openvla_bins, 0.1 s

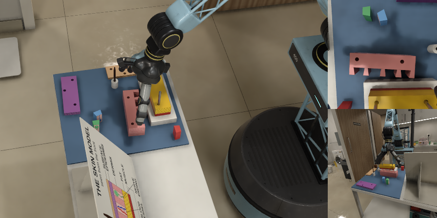R -94 -47 1659, -35 63 69, -17 -77 61, 152, tips 0 -108 166, 30 108 167, 0 108 166, -30 106 168. Camera 2237, 7 -61 -79

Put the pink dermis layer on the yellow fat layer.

127 133 134 132 139 120 255 128 128 128 128 126 129 128 126 129 128 128 128
